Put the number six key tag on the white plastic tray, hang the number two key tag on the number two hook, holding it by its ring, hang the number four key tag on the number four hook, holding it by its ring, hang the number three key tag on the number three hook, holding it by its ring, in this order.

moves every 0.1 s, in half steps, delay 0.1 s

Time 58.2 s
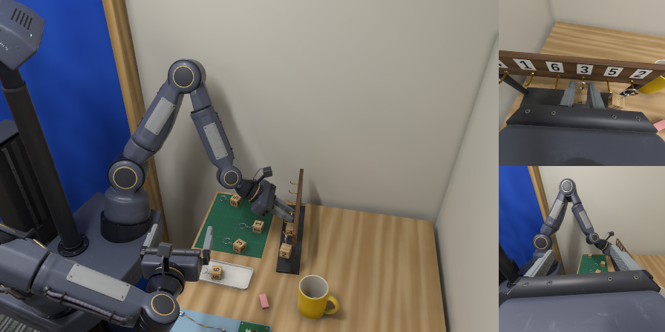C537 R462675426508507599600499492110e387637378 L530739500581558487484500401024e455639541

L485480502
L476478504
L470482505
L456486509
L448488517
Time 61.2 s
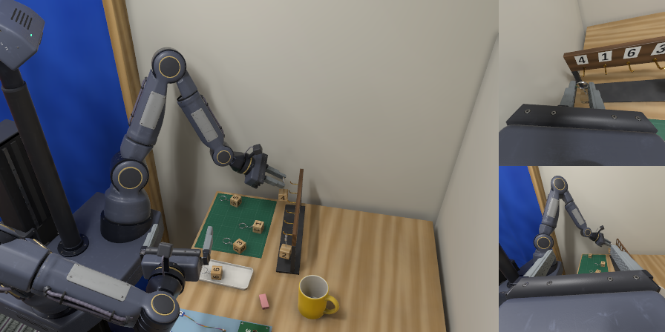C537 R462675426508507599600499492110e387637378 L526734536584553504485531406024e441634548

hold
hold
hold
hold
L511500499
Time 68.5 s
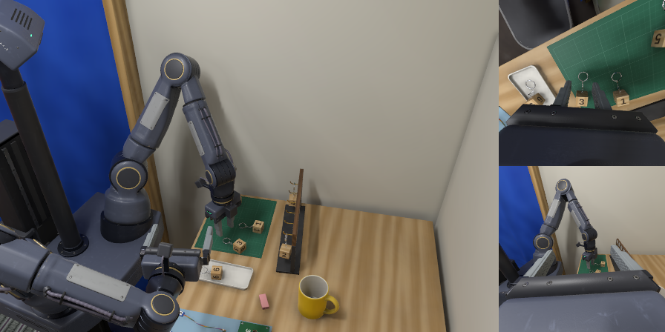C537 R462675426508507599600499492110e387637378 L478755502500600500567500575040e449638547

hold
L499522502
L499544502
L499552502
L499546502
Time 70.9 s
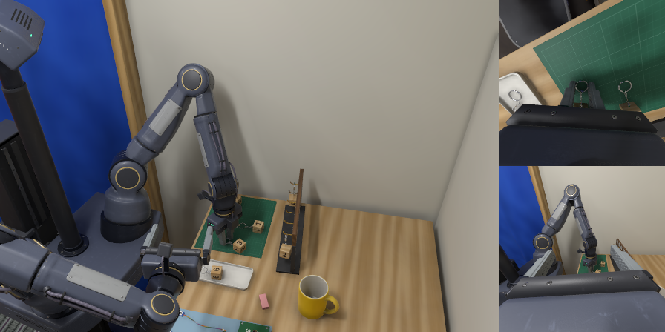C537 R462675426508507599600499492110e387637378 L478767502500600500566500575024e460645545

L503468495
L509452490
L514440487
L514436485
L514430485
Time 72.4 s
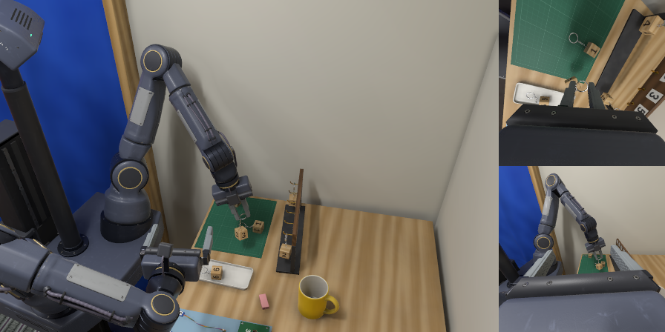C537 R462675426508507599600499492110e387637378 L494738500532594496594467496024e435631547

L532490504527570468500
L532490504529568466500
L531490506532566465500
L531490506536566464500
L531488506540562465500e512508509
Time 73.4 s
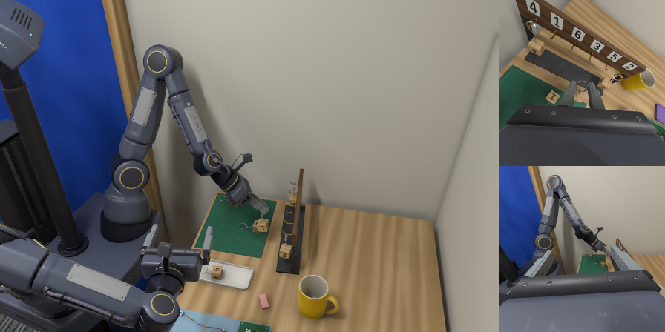C537 R462675426508507599600499492110e387637378 L512733503575566489503480402024e440634550

L535492499531530477500
L536496495513514489500
L526498496
L508498500501500498500
hold
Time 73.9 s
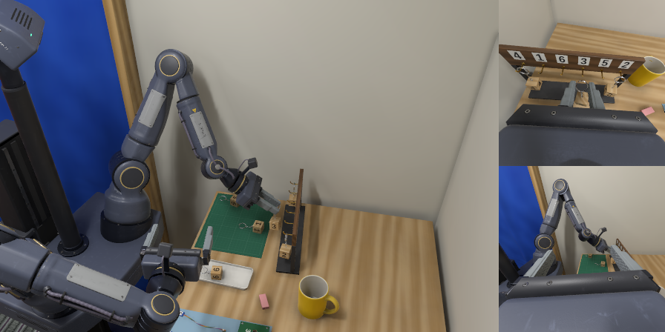C537 R462675426508507599600499492110e387637378 L520732502581557486483500401024e445637551

L496498499500500500500
hold
hold
hold
hold
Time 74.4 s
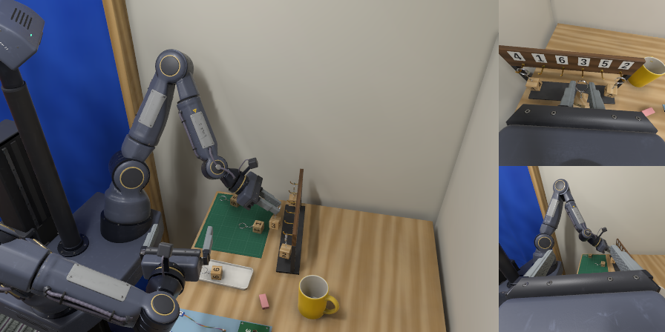C537 R462675426508507599600499492110e387637378 L520732502581557486483500401024e445637551

hold
hold
hold
hold
hold
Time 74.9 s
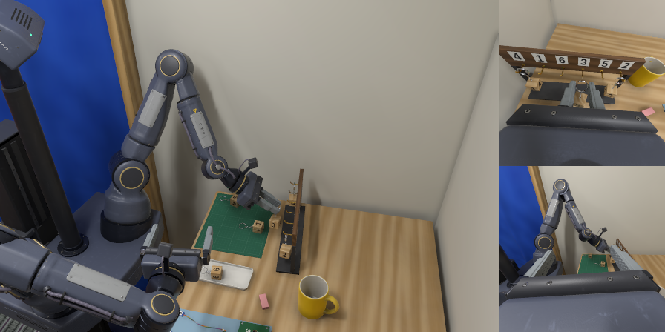C537 R462675426508507599600499492110e387637378 L520732502581557486483500401024e445637551

hold
hold
hold
L509500498
L519502497
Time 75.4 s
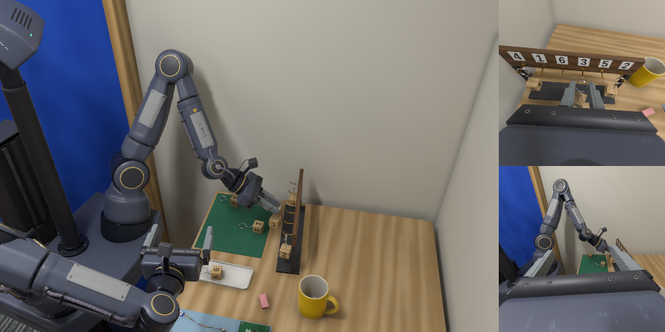C537 R462675426508507599600499492110e387637378 L520732502581557486483500401024e445638551

L526504496
L524504496
L519508497
L515512498
L509514498
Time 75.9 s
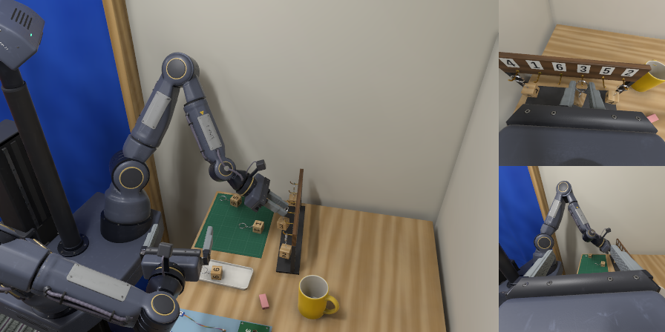C537 R462675426508507599600499492110e387637378 L526734501581557486483500401024e451641551

L504512499500500500516
L500506500
hold
hold
hold
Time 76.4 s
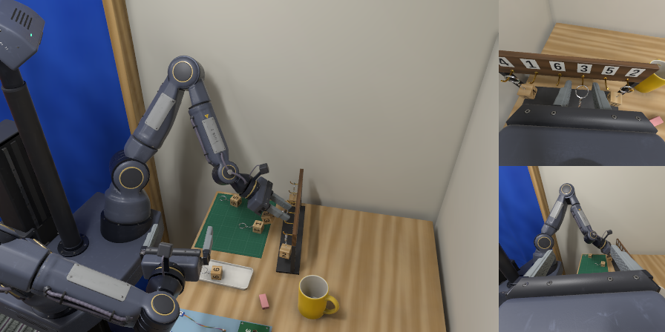C537 R462675426508507599600499492110e387637378 L528736501581557486483500401040e453643551

hold
hold
hold
hold
hold
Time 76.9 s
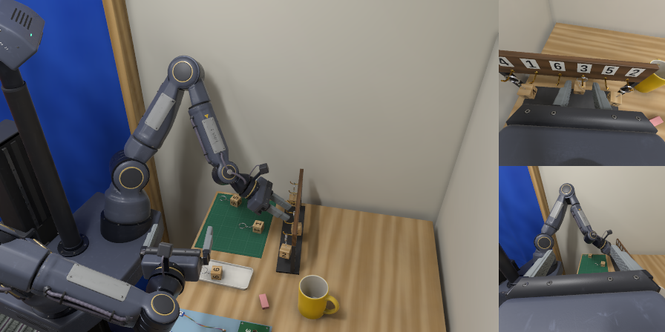C537 R462675426508507599600499492110e387637378 L528736501581557486483500401040e453643551

hold
hold
hold
hold
hold
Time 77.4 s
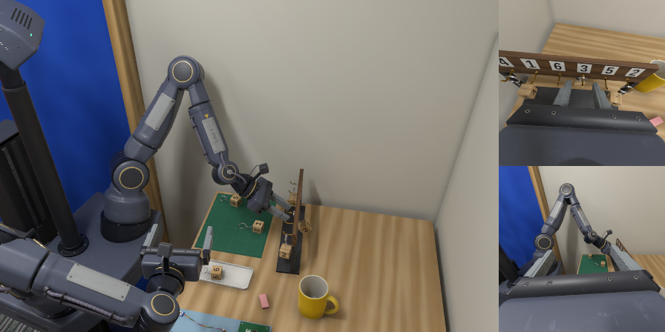C537 R462675426508507599600499492110e387637378 L528736501581557486483500401040e453643551

hold
hold
hold
hold
L485496502
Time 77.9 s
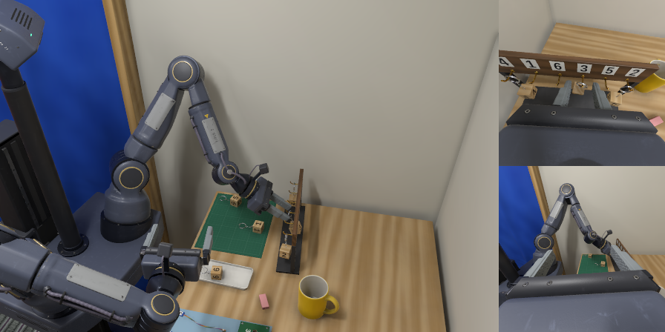C537 R462675426508507599600499492110e387637378 L528736501581557486483500401040e453643551

L469490507
L452484508
L444478510
L439472511
L440466509
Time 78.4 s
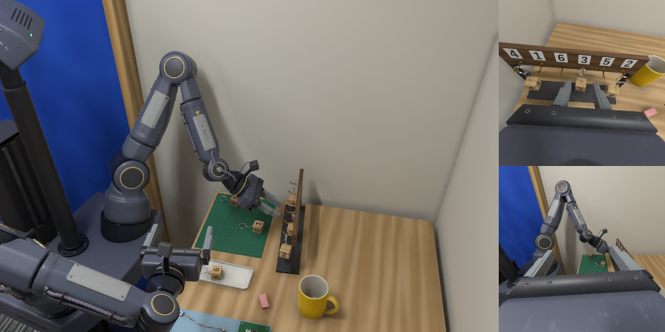C537 R462675426508507599600499492110e387637378 L518733503581557486483500401040e442636551

L450468508
L466476506
L483488504
hold
hold
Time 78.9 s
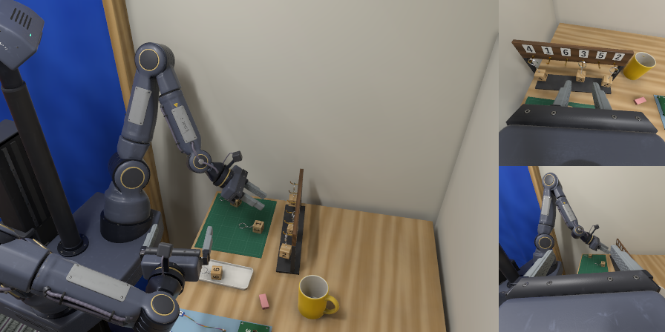C537 R462675426508507599600499492110e388637378 L508727504581557486483500401040e432630548

hold
hold
hold
hold
hold
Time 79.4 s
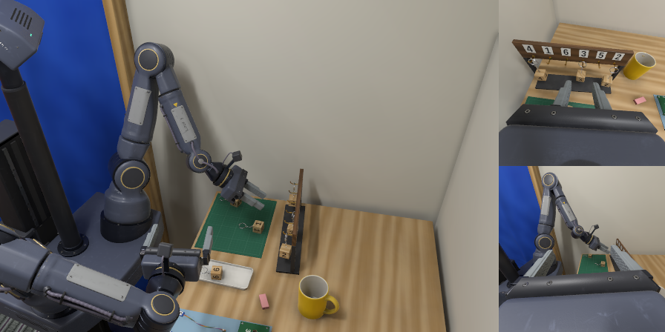C537 R462675426508507599600499492110e388637378 L508727504581557486483500401040e432630548

hold
hold
hold
hold
hold
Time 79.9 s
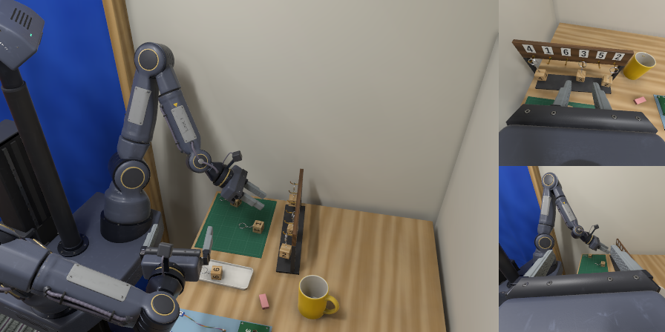C537 R462675426508507599600499492110e388637378 L508727504581557486483500401040e432630548

done
